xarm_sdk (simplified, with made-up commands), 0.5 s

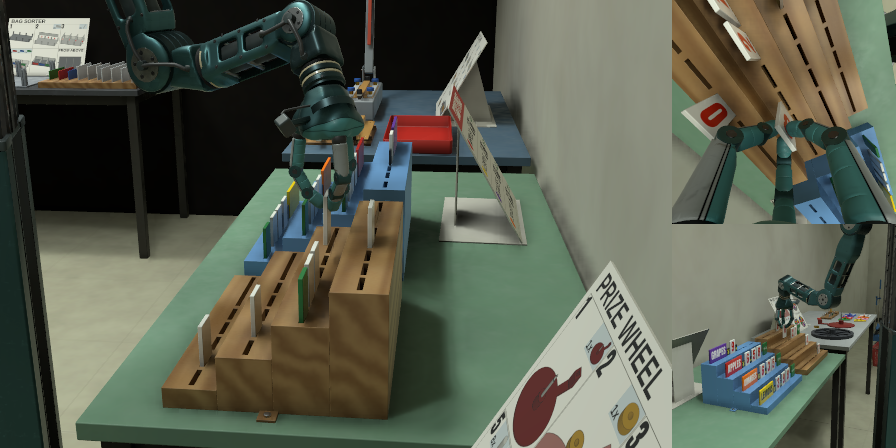R 388 -318 197, 1 0 -100, -18 98 0, 9, tips 0 -13 152, 10 6 151, -12 7 152. Base. Camera 143 -1437 519, 21 93 -30, 97 -22 -1
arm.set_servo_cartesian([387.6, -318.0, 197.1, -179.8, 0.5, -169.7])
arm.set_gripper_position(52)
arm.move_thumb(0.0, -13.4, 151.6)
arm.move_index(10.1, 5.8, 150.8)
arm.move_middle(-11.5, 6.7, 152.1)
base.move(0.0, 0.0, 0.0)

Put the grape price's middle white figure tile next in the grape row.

arm.set_servo_cartesian([439.8, -227.0, 244.7, -180.1, -0.1, -169.2])
arm.set_gripper_position(0)
arm.move_thumb(0.0, -9.7, 149.8)
arm.move_index(3.1, 1.9, 147.2)
arm.move_middle(-6.0, 3.5, 149.4)
